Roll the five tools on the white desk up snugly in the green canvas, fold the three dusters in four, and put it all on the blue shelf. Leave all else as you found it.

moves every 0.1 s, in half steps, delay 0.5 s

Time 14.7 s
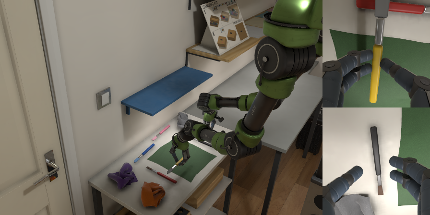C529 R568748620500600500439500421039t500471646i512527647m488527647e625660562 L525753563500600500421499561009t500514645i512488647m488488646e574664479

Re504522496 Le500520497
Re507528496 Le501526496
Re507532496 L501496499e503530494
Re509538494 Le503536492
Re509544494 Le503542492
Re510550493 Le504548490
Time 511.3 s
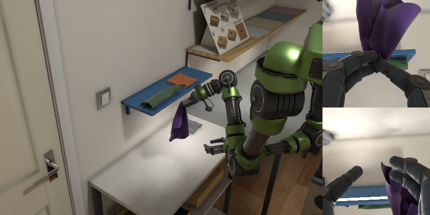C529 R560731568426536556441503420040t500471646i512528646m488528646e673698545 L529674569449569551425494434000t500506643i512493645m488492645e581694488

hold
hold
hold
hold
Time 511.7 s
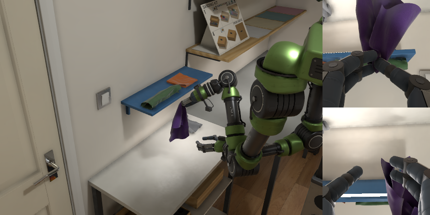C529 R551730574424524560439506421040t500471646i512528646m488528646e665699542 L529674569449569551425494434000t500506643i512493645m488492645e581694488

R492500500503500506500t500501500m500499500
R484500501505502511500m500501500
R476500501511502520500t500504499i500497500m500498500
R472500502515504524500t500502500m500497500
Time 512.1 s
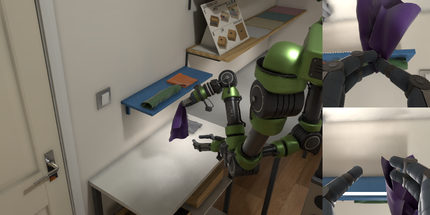C529 R549730576424521561439506421040t500471646i512528646m488528646e663700542 L529674569449569551425494434000t500506643i512493645m488492645e581694488

R466500505518506530500t500503500i500498500m500498500
R462498506518506530500t500501500i500499500m500498500
R459496512515504527500t500503500i500498500
R460496516512504521500t500501500i500499500m500498500
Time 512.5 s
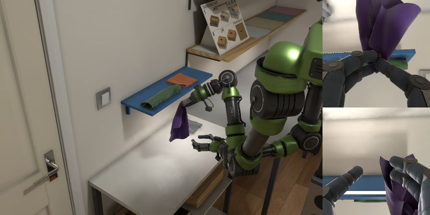C529 R547730576423516562438505422039t500472645i512528646m488528646e661700541 L529674569449569551425494434000t500506643i512493645m488492645e581694488

R461494523508502517500t500503500i500498500
R464494526508502514500t500499500i500500501
R467494526505502511500i500500501
R473494524i500501500
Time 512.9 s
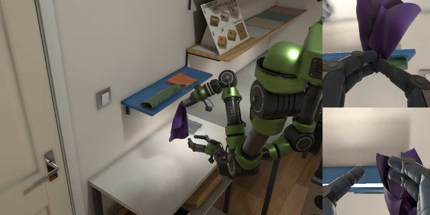C529 R541730578424498565435503424033t500475645i512525646m488525646e651700540 L529674569449569551425494434000t500506643i512493645m488492645e581694488

R481496515i500500499
R491496508501500501500
R497498503
hold
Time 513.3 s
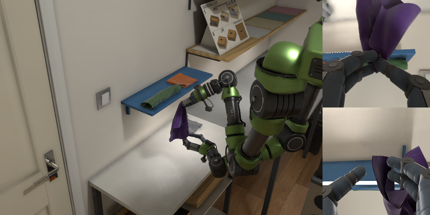C529 R535729582425488565434500425032t500475645i512524647m488524646e643699539 L529674569449569551425494434000t500506643i512493645m488492645e581694488

hold
hold
hold
hold
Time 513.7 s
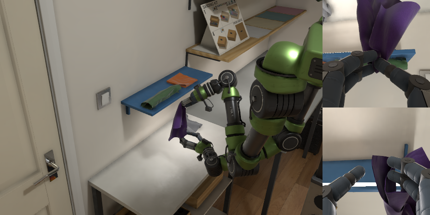C529 R533728584426486566434500425032t500475645i512524646m488524646e640698539 L529674568449569551425494434000t500506643i512493645m488492645e581694488

Rt500501500i500499500m500499500
Rt500504500i500496500m500496500
hold
Rt500501500i500500501m500500501
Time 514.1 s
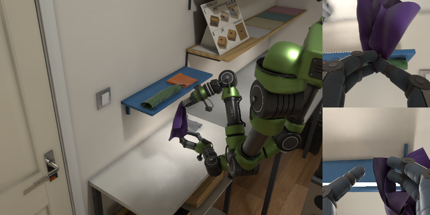C529 R533729584426486566434500425032t500475645i512524646m488524646e640698539 L529674568449569551425494434000t500506643i512493645m488492645e581694488

Rt500504499i500497500m500497500
Rt500501500i500501500m500500501
Rt500504499i500497499m500497499
R501498501t500503501i500495500m500496500
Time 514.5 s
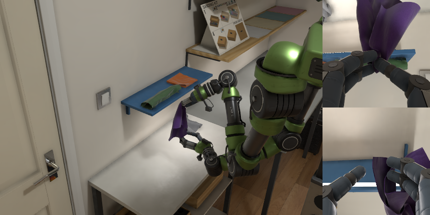C529 R533729584426486566434500425027t500477645i512522646m488521646e640698539 L529674568449569551425494434000t500506643i512493645m488492645e581694488

R499498501t500503501i500496501m500495500
R496498504t500502501i500496501
R493496507t500502500i500499500m500498500
R491496508i500498500
R490498510
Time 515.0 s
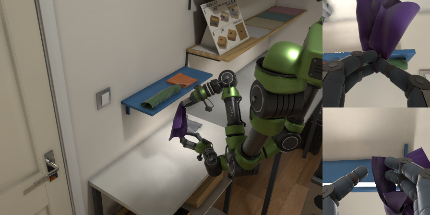C529 R533729584426486566434500425023t500480645i512521646m488520647e640698539 L529674568449569551425494434000t500506643i512493645m488492645e581694488

Ri500499500
R496500504
hold
Rt500502500i500498500m500498500
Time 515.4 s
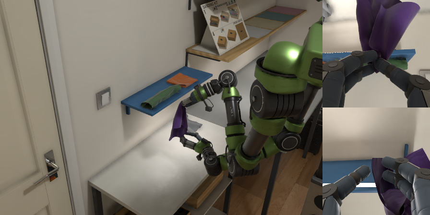C529 R532728585426486565434500425016t500483646i512517647m488516647e639698540 L529674568449569551425494434000t500506643i512493645m488492645e581694488

Rt500505500i500494500m500495500
hold
Rt500505500i500494500m500495500
Rt500505500i500494500m500495500
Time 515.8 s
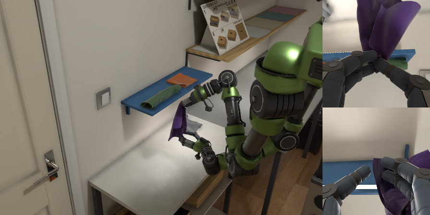C529 R530728586426486566434500425015t500483645i512516647m488516647e638698540 L529674569449569551425494434000t500506643i512493645m488492645e581694488

Rt500505500i500494500m500495500
Rt500505500i500494500m500495500
Rt500505500i500494500m500495500
Rt500506500i500494500m500494500
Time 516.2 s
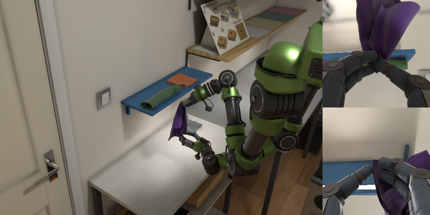C529 R530728586426486566434500425006t500488645i512510647m488511647e638698540 L529674568449569551425494434000t500506643i512493645m488492645e581694488

Rt500506499i500495499m500493499
Rt500505498i500494498m500495498
Rt500510495i500490495m500491496
Rt500514493i500487494m500488495
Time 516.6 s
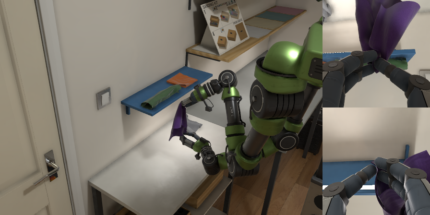C529 R530728586426486566434500425000t500492646i512505648m488507647e638698540 L529674568449569551425494434000t500506643i512493645m488492645e581694488

Rt500515493i500487494m500488495
hold
hold
R508488506499500493500 L497500494503502500500
R515478516497498486500 L495504489503504500500
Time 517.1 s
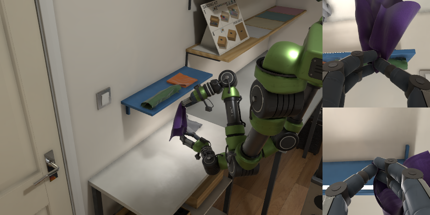C529 R530728586426486566434500425000t500494646i512504648m488506648e638698540 L529674568449569551425494434000t500506643i512493645m488492645e581694488

R525468526495496474500 L489506483504508499500
R531462532493492467500 L488508479506510497500
R535456536494492462500 L485510479506510497500
R536452537494490459500 L483512477507510499500
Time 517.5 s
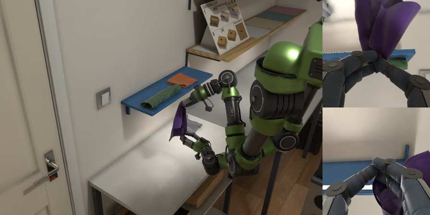C529 R530728586426487566434500425000t500494646i512503648m488505648e638698540 L529674568449569551425494434000t500506643i512493645m488492645e581694488

R536448537494490459500 L483512477507510499500
R535448533494490459500 L482512476507512499500
R532446527496490459500 L483510477504512499500
R528446520501488458500 L486512477501512499500
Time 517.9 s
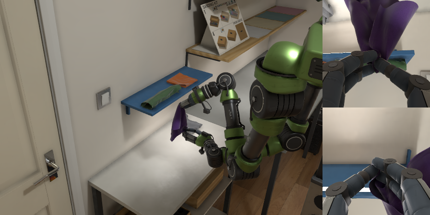C529 R534724591423501563437508423000t500494646i512502648m488505648e649699541 L527675566452568555422496437000t500506643i512493645m488492645e580696483

R524444513505486459500 L489512480500510500500
R521442507508486459500 L492514483499510501500
R520440503509484461500 L493514484499512501500
R518442502509484461500 L493514484499512501500
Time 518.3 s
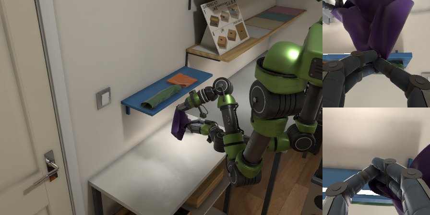C529 R539716596422521559444518419000t500495646i512502648m488505648e658700540 L524677563456567560418499442000t500506643i512493645m488492645e580697477

R517442500509484461500 L493514484499512501500
R516442499509484461500 L493514484497510500500
R514442497509482461500 L493514484496510501500
R514444497509482461500 L493512484496510501500
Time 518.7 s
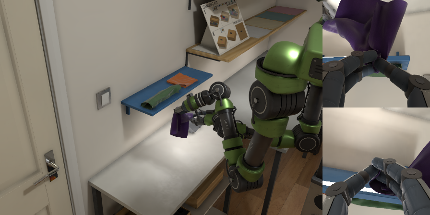C529 R542708598424536554456532416000t500495646i512502647m488505648e662700540 L523680560460567562415499447000t500506643i512493645m488492645e580698472

R513446496509484461500 L495514486497512503500
R510448496511484459500 L496514487499512501500
R507452493513486459500 L497516489499512501500
R504458493513488459500 L497516489497510500500
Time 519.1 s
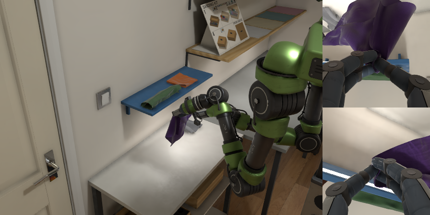C529 R545700598429550549472544415000t500495646i512502647m488505648e662700539 L521682558464568564412498452000t500506643i512493645m488492645e581699469

R502462490516490459500 L497518491496510501500
R499464490516490459500 L499516493496510501500
R499466490516490459500 L500518494496510501500
R499466490515490461500 L500518494496510501500
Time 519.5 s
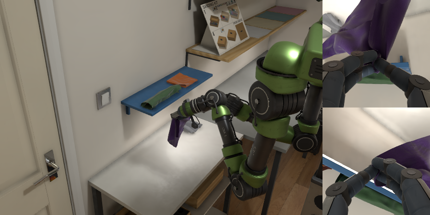C529 R547692598436562546489552416000t500495646i512502647m488505648e658700540 L520684556467569565409496458000t500506643i512493645m488492645e582699465

R499466490515488461500 L502518493496510501500
R499466487515488461500 L502516493499510501500
R497466489516488459500 L499516493499510501500
R497466489516490459500 L499516493499512501500
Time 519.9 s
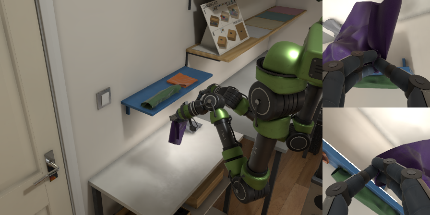C529 R547687597449570549506560420000t500495646i512502647m488505648e651700542 L520687555470570565407495463000t500506643i512493645m488492645e583700462

R499470490516490459500 L499516493496512501500
R499472490516490462500 L500516494496510501500
R500474492513492468500 L500514494496508501500
R500478492509492475500 L501512496499506501500
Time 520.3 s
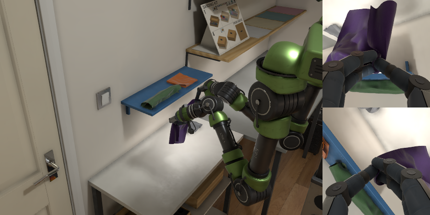C529 R547682595461576552524563426000t500495646i512502647m488505648e643699543 L520690555474571565405494468000t500506643i512493645m488492645e584700460

R500484494506496483500
L503504497500502500500
hold
hold
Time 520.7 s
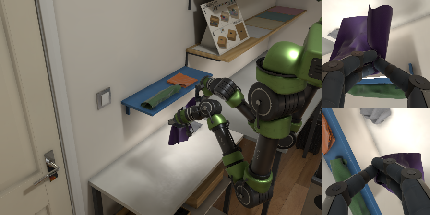C529 R546678594474578557541562433000t500495646i512502647m488505648e636698543 L519693554477572565404493474000t500506643i512493645m488492645e584700458

hold
hold
hold
L503498500
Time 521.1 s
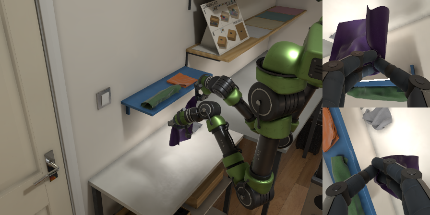C529 R546676594479578559547561436000t500495646i512502647m488505648e633697543 L520694553478572565403493476000t500506643i512493645m488492645e585700457

hold
hold
L503498500
hold
Lt500497499i500503499m500504499
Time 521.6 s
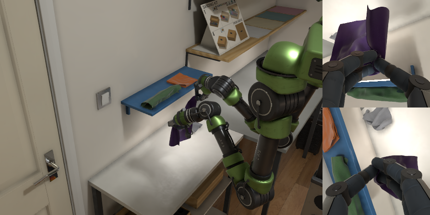C529 R546676594479578559547561436000t500495646i512502647m488505648e633697543 L520694553478572565403493476000t500506643i512493645m488492645e585700457

Lt500503501i500498500m500499500
Lt500509502i500493501m500494501
Lt500510502i500492501m500493501
Lt500509502
Lt500504501i500497501m500497501
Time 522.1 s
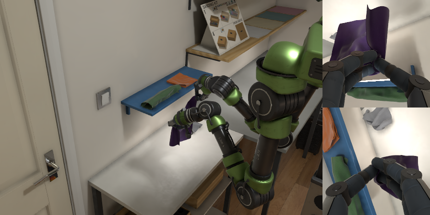C529 R546676594479578559547561436000t500495646i512502647m488505648e633697543 L520694554478572565403493476000t500506643i512493645m488492645e585700457

L503496497t500507501i500493501m500493501
L503494494t500503500i500497500m500497500
L504488490t500509500i500491500m500491500
L507482485t500505500i500496500m500495500
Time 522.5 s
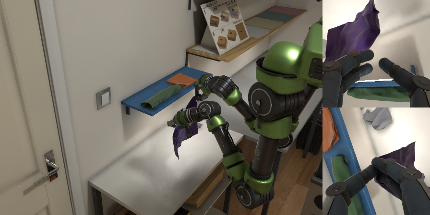C529 R546676594479578559547561436000t500495646i512502647m488505648e633697543 L520694554478572565403493476012t500515645i512486646m488486646e585700457

L509476478t500508500i500492500m500492500
L510472473t500506500i500494500m500494500
L512486469503502500500m500495500
L512512466507506499500
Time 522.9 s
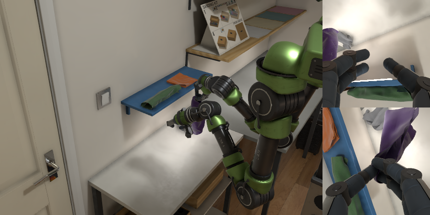C529 R546676594479578559547561436000t500495646i512502647m488505648e633697543 L520693553478572565403493476022t500520646i512481646m488481646e585700457

L512542461514512497500
L512564455518518496500
L516578454524522496500
L520584458527522496500
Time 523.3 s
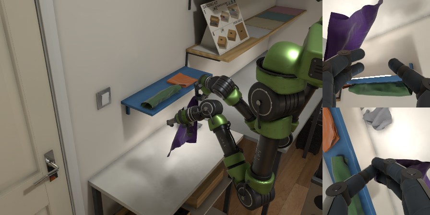C529 R546676594479578559547561436000t500495646i512502647m488505648e633697543 L521690550478572566403493476038t500528646i512473647m488473646e586700456

L527588471528520495500
R503498500 L531590489526518495500
L537592506523516495500
L541592522521516496500
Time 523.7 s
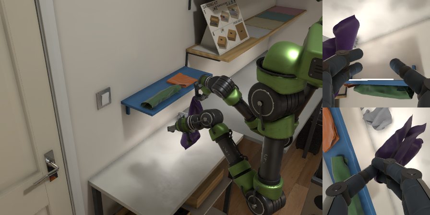C529 R546676594479578559547561436000t500495646i512502647m488505648e633697543 L523698544485567573401496483040t500529646i512472647m488472646e595698443

L542590529520516497500
L542586532520516497500
L539576529518514496500
L536566526514512497500
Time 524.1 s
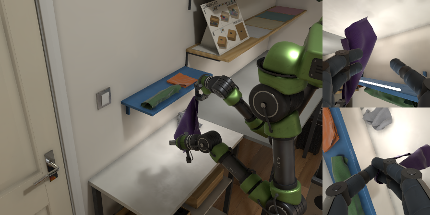C529 R546676593479578559547561436000t500495646i512502647m488505648e633697543 L527712541495556582400501494040t500529646i512472647m488472646e606695434

L528550520510508499500
hold
hold
hold
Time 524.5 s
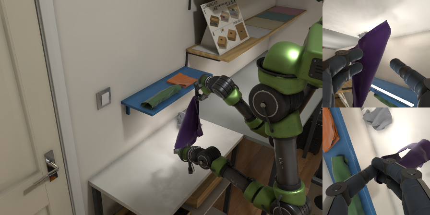C529 R546676594479578559547561436000t500495646i512502647m488505648e633697543 L534725546504547588400503503040t500529646i512472647m488472646e607694432

hold
hold
hold
hold
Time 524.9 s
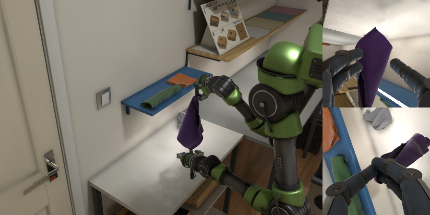C529 R546676594479578559547561436000t500495646i512502647m488505648e633697543 L537731549507543590400503506040t500529646i512472647m488472646e606694432

hold
hold
hold
hold
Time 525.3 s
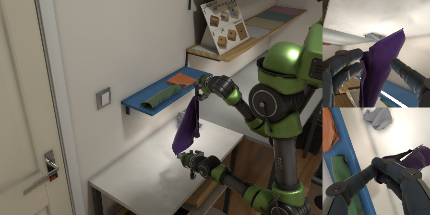C529 R546676594479578559547561436000t500495646i512502647m488505648e633697543 L537732549507543590400503506040t500529646i512472647m488472646e605694432

hold
hold
hold
hold
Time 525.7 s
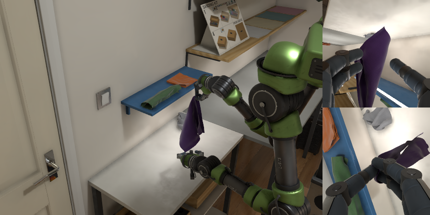C529 R546676594479578559547561436000t500495646i512502647m488505648e633697543 L537732549507543590400503506040t500529646i512472647m488472646e605694432

hold
hold
hold
hold
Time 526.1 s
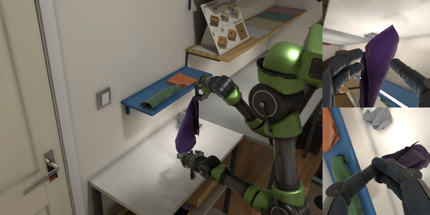C529 R546676594479578559547561436000t500495646i512502647m488505648e633697543 L537732549507544590400503506040t500529646i512472647m488472646e606694432

hold
hold
hold
hold
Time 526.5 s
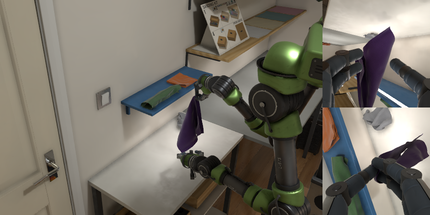C529 R546676594479578559547561436000t500495646i512502647m488505648e633697543 L537732549507544590400503506040t500529646i512472647m488472646e606694432

hold
hold
hold
hold
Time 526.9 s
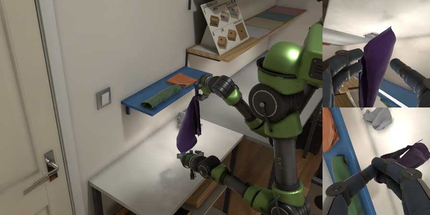C529 R546676594479578559547561436000t500495646i512502647m488505648e633697543 L537732549507544590400503506040t500529646i512472647m488472646e606694432

hold
hold
hold
hold
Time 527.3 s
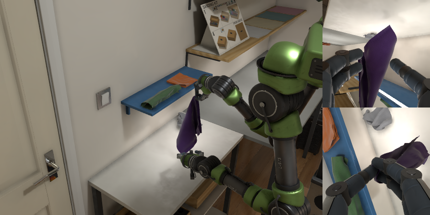C529 R546676594479578559547561436000t500495646i512502647m488505648e633697543 L537732549507544590400503506040t500529646i512472647m488472646e606694432

hold
hold
hold
hold
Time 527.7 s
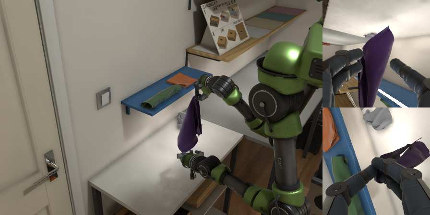C529 R546676594479578559547561436000t500495646i512502647m488505648e633697543 L537732549507544590400503506040t500529646i512472647m488472646e606694432

hold
hold
hold
hold
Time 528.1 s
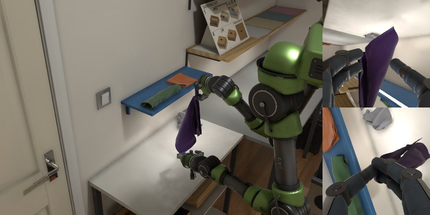C529 R546676594479578559547561436000t500495646i512502647m488505648e633697543 L537732549507544590400503506040t500529646i512472647m488472646e606694432

hold
hold
hold
hold
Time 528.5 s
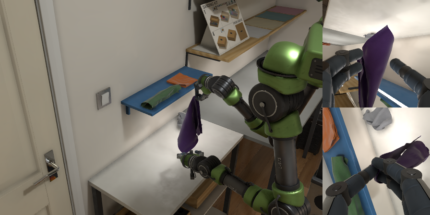C529 R546676594479578559547561436000t500495646i512502647m488505648e633697543 L537732549507544590400503506040t500529646i512472647m488472646e606694432

hold
hold
hold
hold
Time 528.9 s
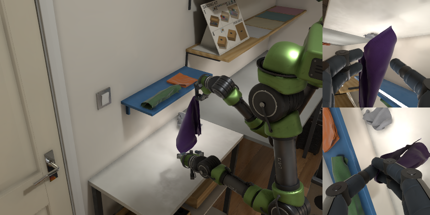C529 R546676594479578559547561436000t500495646i512502647m488505648e633697543 L537732549507544590400503506040t500529646i512472647m488472646e606694432

hold
hold
hold
hold
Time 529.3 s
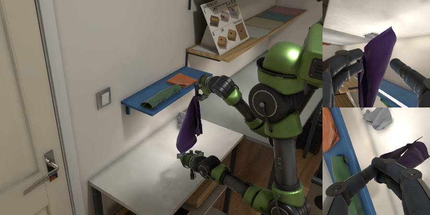C529 R546676594479578559547561436000t500495646i512502647m488505648e633697543 L537732549507544590400503506040t500529646i512472647m488472646e606694432

hold
hold
hold
hold
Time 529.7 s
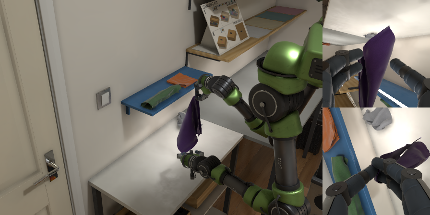C529 R546676594479578559547561436000t500495646i512502647m488505648e633697543 L537732549507544590400503506040t500529646i512472647m488472646e606694432

hold
hold
hold
hold
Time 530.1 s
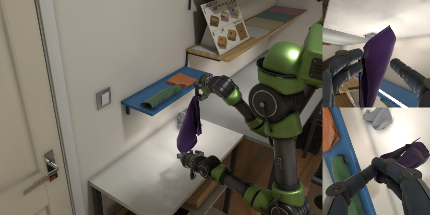C529 R546676594479578559547561436000t500495646i512502647m488505648e633697543 L537732549507544590400503506040t500529646i512472647m488472646e606694432

hold
hold
hold
L507498507503496500500t500499500i500501500m500501500
